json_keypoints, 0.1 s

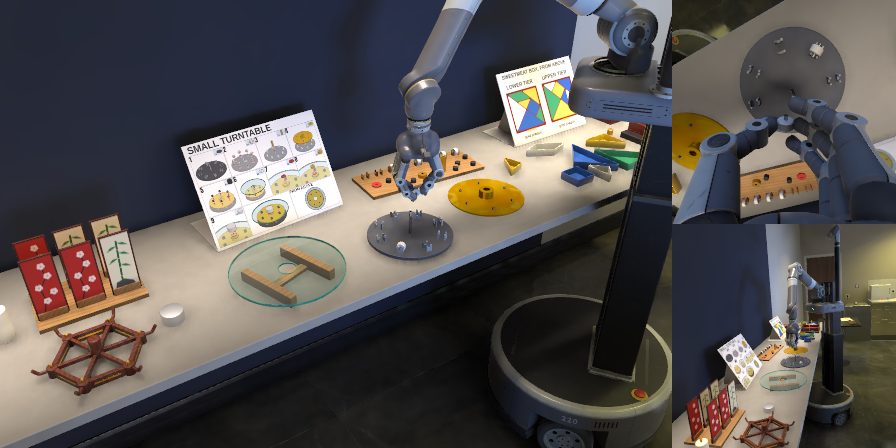R 503 346 145, 0 0 -100, 89 46 0, 19, tips 0 -20 175, 30 14 177, 0 22 179, -30 14 177. Base. Camera 79 1804 972, 35 -77 -53, -92 -40 -4
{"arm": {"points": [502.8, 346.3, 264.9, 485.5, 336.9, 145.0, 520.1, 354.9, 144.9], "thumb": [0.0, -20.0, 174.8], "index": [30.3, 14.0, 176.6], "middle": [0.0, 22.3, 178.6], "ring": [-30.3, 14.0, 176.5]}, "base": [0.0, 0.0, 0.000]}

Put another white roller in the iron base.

{"arm": {"points": [467.9, 392.5, 251.8, 458.6, 384.5, 131.8, 477.5, 399.7, 131.7], "thumb": [0.0, -14.4, 173.1], "index": [30.3, 13.8, 176.6], "middle": [0.0, 12.4, 175.6], "ring": [-30.3, 13.8, 176.6]}, "base": [0.1, 0.0, 0.000]}
